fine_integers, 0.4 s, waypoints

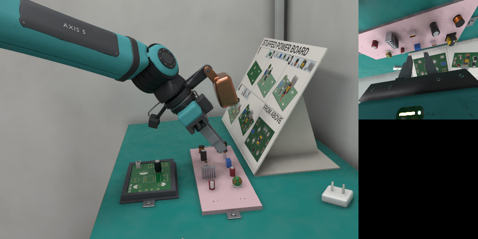R 785 120 66, 53 -24 -81, 41 91 0, 30. Camera 429 -478 344, 38 88 -29, 90 -42 -8
78518,11999,6647,5344,24713,-1757,2989

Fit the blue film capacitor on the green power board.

80056,11362,5593,5013,24697,-1593,2989
